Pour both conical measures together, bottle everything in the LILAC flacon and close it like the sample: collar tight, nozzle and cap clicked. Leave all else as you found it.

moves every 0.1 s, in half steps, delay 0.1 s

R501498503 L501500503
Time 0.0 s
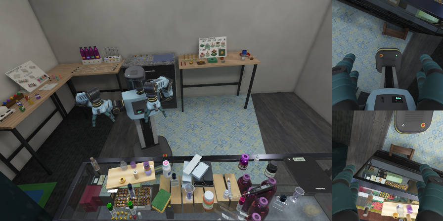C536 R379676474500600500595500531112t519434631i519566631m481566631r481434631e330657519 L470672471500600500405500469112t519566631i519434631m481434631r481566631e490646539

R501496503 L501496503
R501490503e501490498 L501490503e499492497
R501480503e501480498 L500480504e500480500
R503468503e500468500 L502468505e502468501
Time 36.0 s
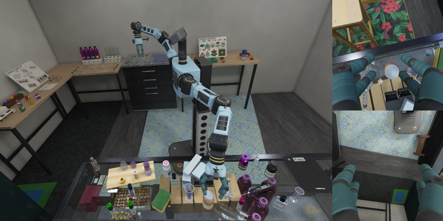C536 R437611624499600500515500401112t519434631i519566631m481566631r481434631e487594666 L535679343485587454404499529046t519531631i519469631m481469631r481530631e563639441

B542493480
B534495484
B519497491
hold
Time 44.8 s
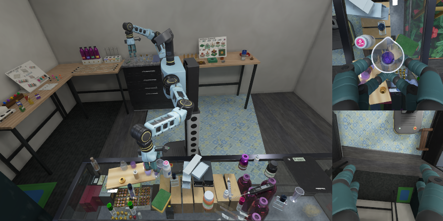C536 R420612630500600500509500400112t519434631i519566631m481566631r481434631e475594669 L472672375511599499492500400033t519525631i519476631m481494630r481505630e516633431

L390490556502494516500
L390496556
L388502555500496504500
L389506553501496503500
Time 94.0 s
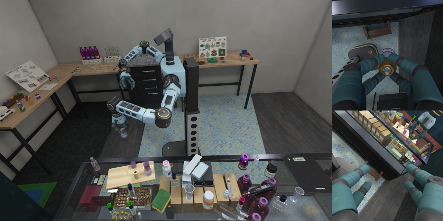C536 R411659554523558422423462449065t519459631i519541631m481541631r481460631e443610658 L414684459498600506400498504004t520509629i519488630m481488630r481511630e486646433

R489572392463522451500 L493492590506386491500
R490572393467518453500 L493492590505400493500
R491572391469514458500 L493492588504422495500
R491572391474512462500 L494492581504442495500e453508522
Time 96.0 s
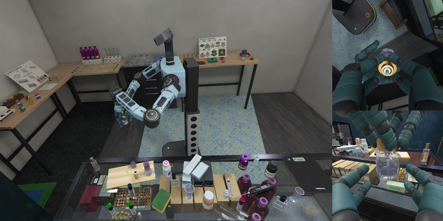C536 R410699491526509404403500474065t519459631i519541631m481541631r481460631e430662605 L410682488498600509442506419004t520509629i519488630m481488630r481511630e470651441

hold
hold
R503498503
hold
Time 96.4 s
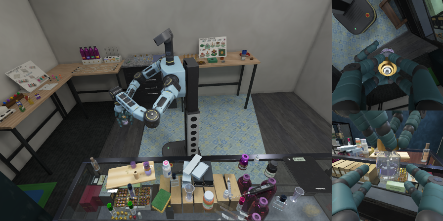C536 R410699491526509404403500474065t519459631i519541631m481541631r481460631e430662605 L410682488498600509442506419004t520509629i519488630m481488630r481511630e470651441

hold
hold
hold
hold
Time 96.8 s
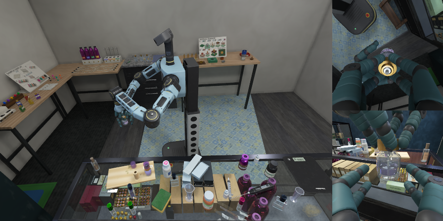C536 R410699491526509404403500474065t519459631i519541631m481541631r481460631e430662605 L410682488498600509442506419004t520509629i519488630m481488630r481511630e470651441

hold
hold
hold
hold
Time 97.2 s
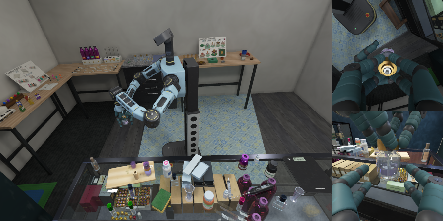C536 R410699491526509404403500474065t519459631i519541631m481541631r481460631e430662605 L410682488498600509442506419004t520509629i519488630m481488630r481511630e470651441

hold
hold
hold
hold
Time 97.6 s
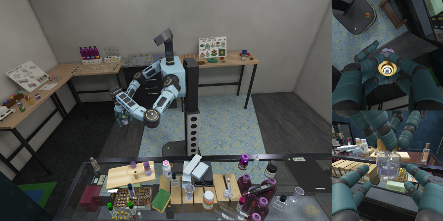C536 R410699491526509404403500474065t519459631i519541631m481541631r481460631e430662605 L410682488498600509442506419004t520509629i519488630m481488630r481511630e470651441

hold
hold
hold
hold
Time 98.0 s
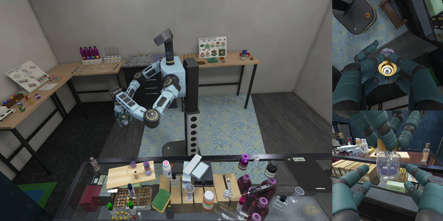C536 R410699491526509404403500474065t519459631i519541631m481541631r481460631e430662605 L410682488498600509442506419004t520509629i519488630m481488630r481511630e470651441

hold
hold
hold
hold
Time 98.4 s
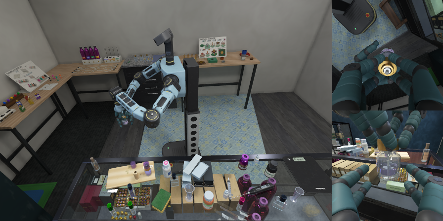C536 R410699491526509404403500474065t519459631i519541631m481541631r481460631e430662605 L410682488498600509442506419004t520509629i519488630m481488630r481511630e470651441

hold
hold
hold
hold
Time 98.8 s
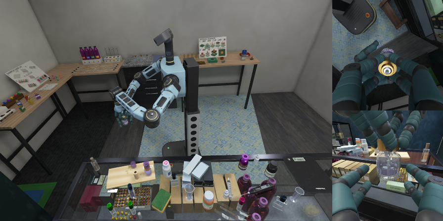C536 R410699491526509404403500474065t519459631i519541631m481541631r481460631e430662605 L410682488498600509442506419004t520509629i519488630m481488630r481511630e470651441

hold
hold
hold
hold
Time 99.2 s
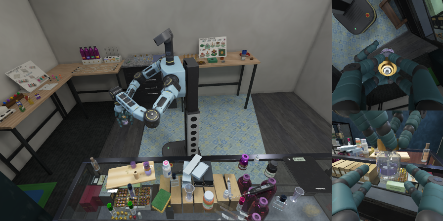C536 R410699491526509404403500474065t519459631i519541631m481541631r481460631e430662605 L410682488498600509442506419004t520509629i519488630m481488630r481511630e470651441

hold
hold
hold
hold
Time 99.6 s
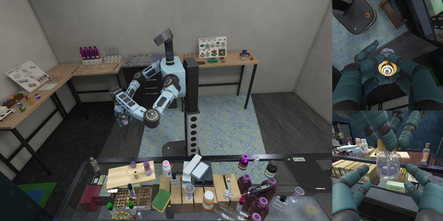C536 R410699491526509404403500474065t519459631i519541631m481541631r481460631e430662605 L410682488498600509442506419004t520509629i519488630m481488630r481511630e470651441

hold
hold
hold
hold
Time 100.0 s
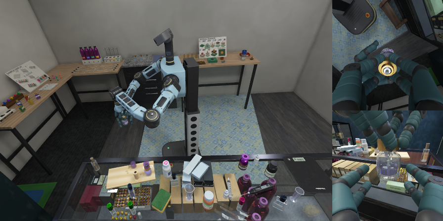C536 R410699491526509404403500474065t519459631i519541631m481541631r481460631e430662605 L410682488498600509442506419004t520509629i519488630m481488630r481511630e470651441

hold
hold
hold
hold
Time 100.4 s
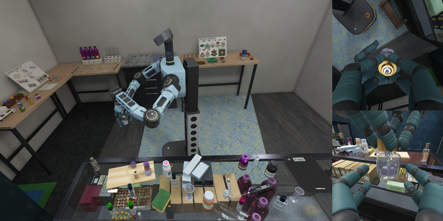C536 R410699491526509404403500474065t519459631i519541631m481541631r481460631e430662605 L410682488498600509442506419004t520509629i519488630m481488630r481511630e470651441

hold
hold
Rt500505500i500496500m500496500r500504500
R502496501
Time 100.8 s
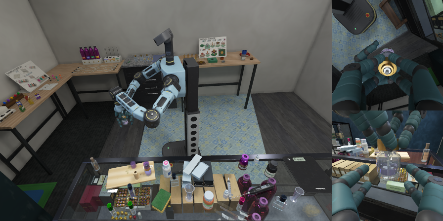C536 R410699491526509404403500474065t519459631i519541631m481541631r481460631e430662605 L410682488498600509442506419004t520509629i519488630m481488630r481511630e470651441

R502494501t500505500i500496500m500496500r500504500
R500492500t500505500i500495500m500495500r500505500
Rt500505500i500495500m500495500r500505500
Rt500505500i500495500m500495500r500505500
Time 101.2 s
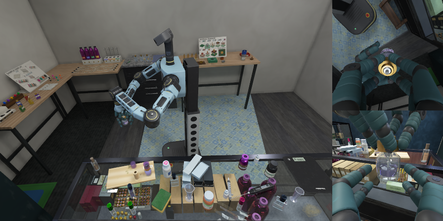C536 R410698491526509404403500474055t519465631i519536631m481536631r481464631e430662605 L410682488498600509442506419004t520509629i519488630m481488630r481511630e470651441

Rt500505500i500495500m500495500r500505500
Rt500505500i500495500m500495500r500505500
Rt500505500i500494500m500494500r500506500
Rt500505500i500494500m500494500r500506500
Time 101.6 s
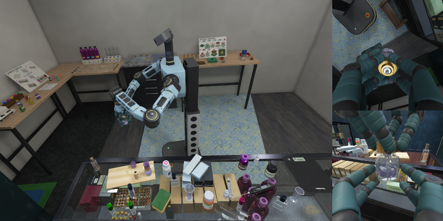C536 R409698491526509404403500474043t519472631i519531632m481531632r481469632e430662605 L410682488498600509442506419004t520509629i519488630m481488630r481511630e470651441

Rt500501500i500494500m500494500r500506500
Ri500499500m500494500r500506500
Rm500494499r500506499
Ri500500499m500494499r500506499
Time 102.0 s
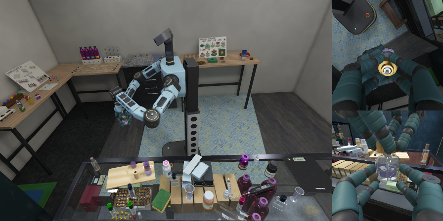C536 R409698491526509404403500474039t519473632i519528632m481524632r481476632e430662605 L410682488498600509442506419004t520509629i519488630m481488630r481511630e470651441

Rm500494500r500506500
Rm500495500r500505500
Rm500495500r500505500
Rm500495500r500505500
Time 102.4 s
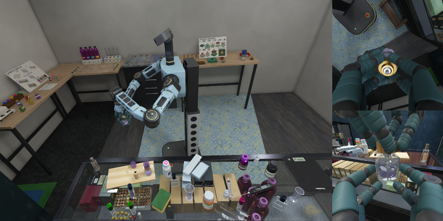C536 R409698491526509404403500474040t519473631i519529631m481517631r481483631e430662605 L410682488498600509442506419004t520509629i519488630m481488630r481511630e470651441

Rm500495500r500505500
Rm500495500r500505500
Rm500495500r500505500
Rm500495500r500505500
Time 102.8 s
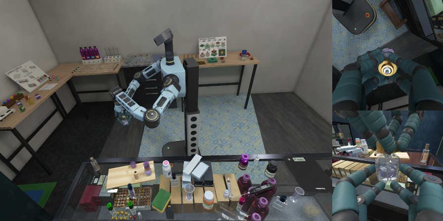C536 R409698491526509404403500474040t519473631i519529631m481512631r481488631e430662605 L410682488498600509442506419004t520509629i519488630m481488630r481511630e470651441

Rm500495500r500505500
Rt500502499i500498499m500496499r500504499
Rt500515496i500479494m500482490r500518490
Rt500526490i500462484m500468477r500532477
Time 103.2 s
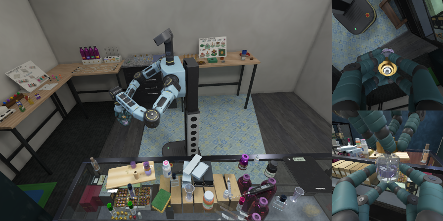C536 R409698491526509404403500474040t519473631i519529631m481507631r481493631e430662605 L410682488498600509442506419004t520509629i519488630m481488630r481511630e470651441

Rt500531485i500455475m500462467r500538467
Rm500463469r500537469
Rt500530486i500455474
Rm500463469r500537469 L503498503
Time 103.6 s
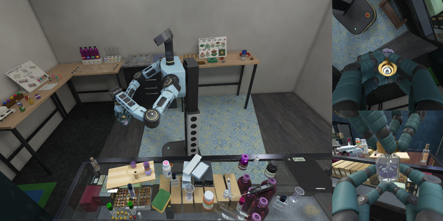C536 R409698491526509404403500474034t519476630i519527631m481505630r481495630e430662605 L410682488498600509442506419005t520509629i519488630m481489630r481511630e470651441

hold
hold
hold
hold
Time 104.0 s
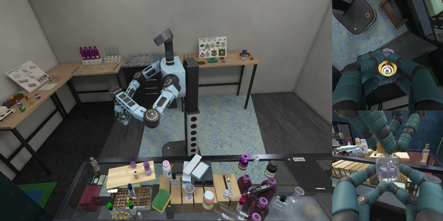C536 R409698491526509404403500474034t519476630i519527631m481505630r481495630e430662605 L410682488498600509442506419004t520509629i519488630m481489630r481511630e470651441

hold
L504498501500512500500t498489495i500519491m500519491r500482491
L504498501499526502500i500518492m500517492r500483492
L503498503499544504500t498490496i500517493m500516493r500484493
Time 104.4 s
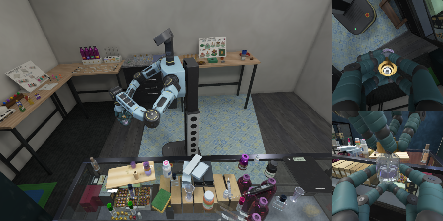C536 R409698491526509404403500474034t519476630i519527631m481505630r481495630e430662605 L410682488498600509441506420005t520509630i519488630m481489630r481511630e470651441

L503498503498558506500t498491496i500516493m500515493r500485493
L503498503498566506500r500486493
L504498501498568506500i500515493r500486494
L502498501498570506500m500514494
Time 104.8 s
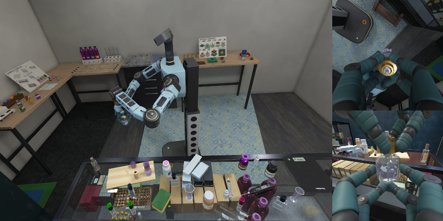C536 R409698491526509404403500474034t518476630i519527631m481505630r481495630e430662605 L410682488498600509419503442006t520509630i519488630m481488630r481512630e470651441

L501498503498570506500t498491496r500486494
L503498503500570506500
L503498503500570506500
L504500501498570506500
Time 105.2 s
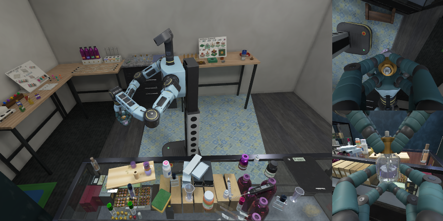C536 R409698491526509404403500474034t518477630i519527631m481505630r481495630e430662605 L410682488498600509402500481006t520510630i519488630m481488630r481512630e470651441

L504500501497570507500
L503498503497570507500
L503498503500570506500
L503498503498570506500i500514493r500487494
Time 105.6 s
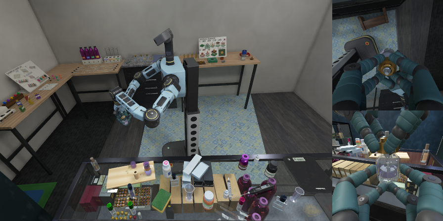C536 R409698491526509404403500474034t518476630i519527631m481505630r481495630e430662605 L410682488498600508403496524006t520510630i519488630m481488630r481512630e470650440

L504498501498570506500
L504498501498570506500
L504498501500570506500
L501498503500570506500
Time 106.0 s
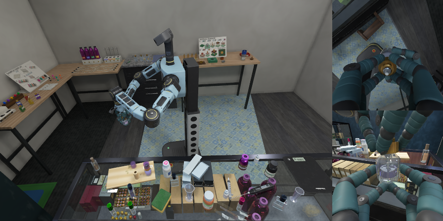C536 R409698491526509404403500474034t518476630i519527631m481505630r481495630e430662605 L410682488498600508422493563006t520510630i519487630m481488630r481512630e470650440

L501500503500570506500
L503500503498570506500
L503498503498570506500
L503498503498570506500
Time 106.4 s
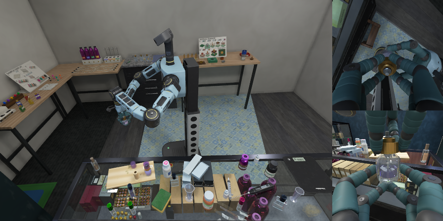C536 R409698491526509404403500474034t518476630i519527631m481505630r481495630e430662605 L410683488498600509456491589006t520510630i519487630m481488630r481512630e470650440

L504498501500570506500
L504498501500570506500
L504498501500570506500
L503498503498570506500
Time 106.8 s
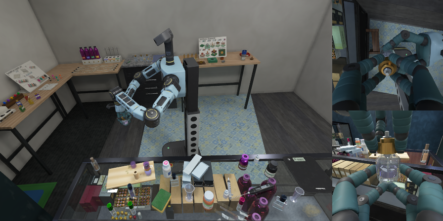C536 R409698491526509404403500474034t518476630i519526631m481505630r481495630e430662605 L410683488498600509497491600006t520509630i519487630m481489630r481512630e470649440

L501498503498568506500
L501498503498554506500
R503498503500500500500 L503498503501478498500
hold
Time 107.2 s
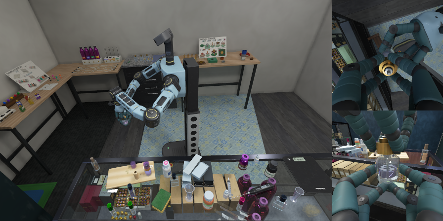C536 R409698491525509404403500475034t519475630i519525630m481505630r481495630e430662606 L410683488498600509536493593004t522507629i519487630m481493629r481512630e470649440

R504498501
L502498501500496500500
hold
hold
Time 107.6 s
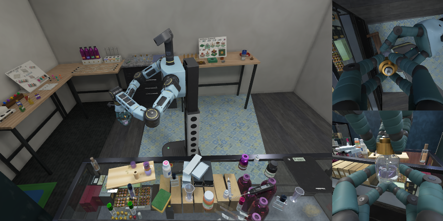C536 R409698491525509404403500475034t519475630i519525630m481505630r481495630e430662606 L410683488498600509519492598005t521508630i519487630m481492629r481511629e470649440

L503496503
L503496503500504500500
L503498503499516502500
L503498503499526502500
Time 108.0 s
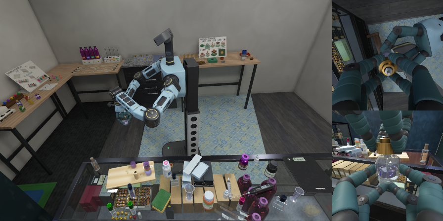C536 R409698491525509404403500475034t519475630i519525630m481505630r481495630e430662605 L410683488498600509520492598005t521508630i519487630m481492629r481511629e470649440

L503498503499532502500
L501498503499534502500
L501498503499534504500
L503498503499528502500
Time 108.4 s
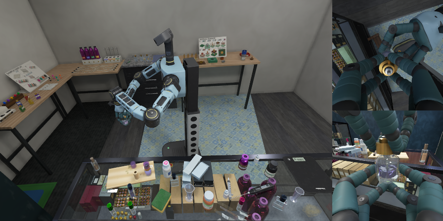C536 R409698491524509403403500476034t519475630i519525630m481505630r481495630e430662606 L410683488498600509536492593004t522507629i519487630m481493629r481511630e470649440

L504496501
hold
hold
hold
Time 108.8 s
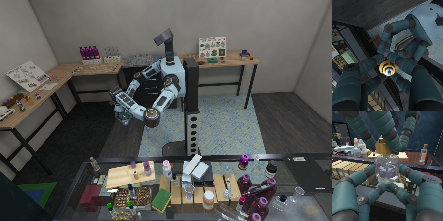C536 R409698491524509403403500476034t519475631i519525630m481505630r481495630e430662606 L410683488499600509546493588004t522506629i519487630m481494628r481512630e470649440

L503498503499504502500
hold
hold
Rt500532485i500457476
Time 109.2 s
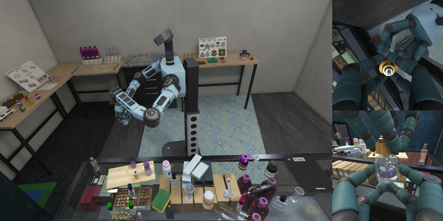C536 R409698491524509403403500476034t519475631i519525630m481505630r481495630e430662606 L410683488498600508547493588004t522506629i519487630m481494628r481512630e470649440

hold
hold
Rt500522492i500470488m500473482r500527482
Rt500505499i500492498m500493497r500507497
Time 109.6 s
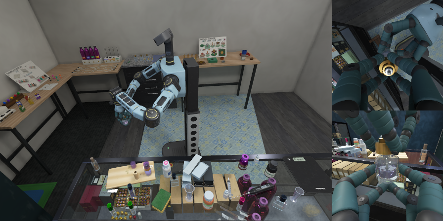C536 R409698491524509403403500476034t519475631i519525630m481505630r481495630e430662606 L410683488498600508547493588004t522506629i519487630m481494628r481512630e470649440

Rt500499500i500502500m500502500r500498500
Rt500497500i500504500m500503500r500497500
Rt500495500i500507501m500508500r500492500
Rt500481499i500521501m500531501r500469501
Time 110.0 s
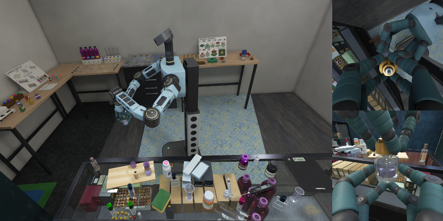C536 R409698491524509403403500476040t519471631i519527630m481507630r481493630e430662606 L410683488498600508547494588005t522508629i519487630m481493629r481510629e470649440

Rm500531501r500469501
Rt500492500i500511501m500525500r500475500
Rt500502500i500499500
Ri500496500
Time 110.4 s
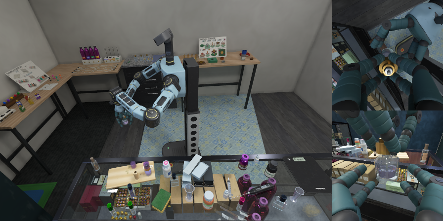C536 R409698491525509404403500475075t519455631i519545631m481536632r481465632e430662605 L410683488498600509548493588005t522509630i519487630m481493629r481510629e470649440

hold
hold
hold
hold
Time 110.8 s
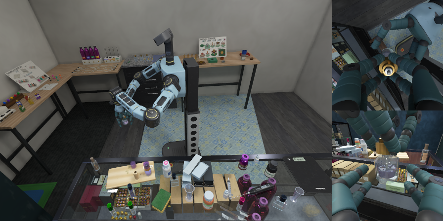C536 R409698491525509404403500475067t519458631i519541631m481541631r481460631e430662605 L410683488498600509548493588005t522509630i519487630m481493629r481510629e470649440

hold
hold
R500492515
R497484529500498500500
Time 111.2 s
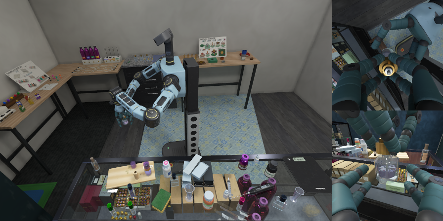C536 R409698491525509404403500475067t519458631i519541631m481541631r481459631e430662605 L410683488498600509548493588005t522509630i519487630m481493629r481510629e470649440

R491468550
R486456568 L502498501
R490448575499498502500 L503498488500498500500
R495448573500498504500 L505500470
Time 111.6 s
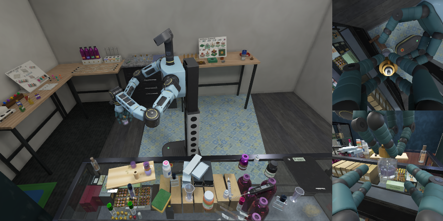C536 R408694498526509404403500474067t519458631i519541631m481541631r481459631e428658613 L410683488498600509548493588005t522509630i519487630m481493629r481510629e471649440

R500458560 L509504445500492500500
R502470544501498503500 L513508423498486499500
R503484525 L515512403498476499500
L514514387497466497500
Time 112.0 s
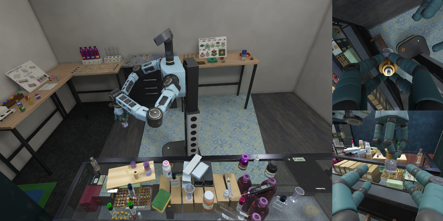C536 R407686509526510404403498474067t519458631i519541631m481541631r481459631e426652625 L411684480498600509544493590005t522509630i519487630m481493629r481510629e476647437

L515516379497454497500
L517516375497446497500
L517518375496438499500
L517516375494434498500
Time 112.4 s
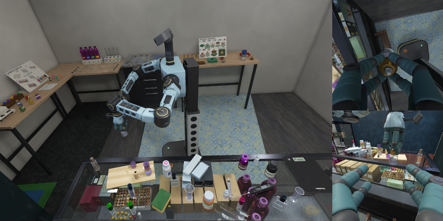C536 R407685510526511404404498473067t519458631i519541631m481541631r481459631e426652626 L413687459498600507520493598005t522509630i519487630m481493629r481510629e487643432

L517518375494434498500
L517518375494436498500
L517520375496438499500
L516522377496442500500
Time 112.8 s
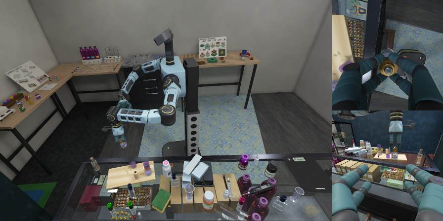C536 R407685510526511404404498473067t519458631i519541631m481541631r481459631e426652626 L416691436497600504480495598005t522509630i519487630m481493629r481510629e494639431

L517526380496452500500
L516528384496462500500
L514532400496476500500
L511536423498486499500
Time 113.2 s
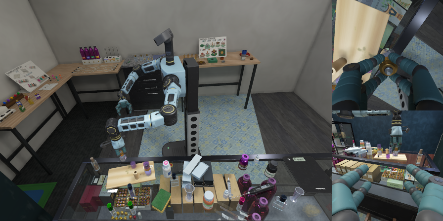C536 R407685510526511404404498473067t519458631i519541631m481541631r481459631e426652626 L418695414496600502451496587005t522509630i519487630m481493629r481510629e495639431

L507532455498494499500
L505526483
L502518501
L502512505
